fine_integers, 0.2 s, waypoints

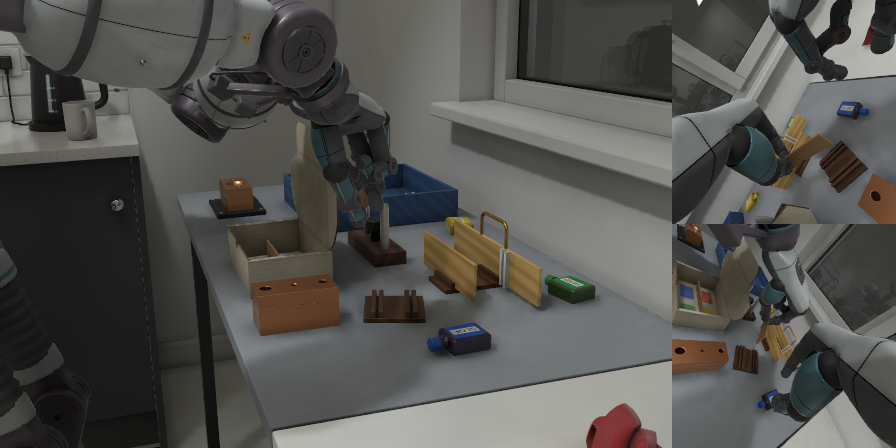R 593 -388 210, 22 1 -98, 56 82 13, 16, tips 21 33 153, 23 84 155, 9 54 93. L 619 -209 193, 23 28 -93, -95 29 -15, 0, tips 22 -50 152, 25 -67 154, 9 -55 79. Base. Camera 460 -1279 440, 10 96 -27, 99 -11 -3
59298,-38827,21001,8837,27973,1104,1590,2146,3258,15280,2293,8369,15480,876,5406,9297,61946,-20874,19266,-16808,22110,1192,0,2151,-4952,15247,2475,-6721,15435,915,-5539,7898,0,0,0

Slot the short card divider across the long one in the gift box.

63033,-36934,20094,10167,27609,583,1600,2157,3313,15282,2284,8312,15480,874,5403,9304,60224,-20247,22962,-15010,23419,997,0,2336,-6159,14842,2660,-5503,14975,911,-5539,7885,2,0,0
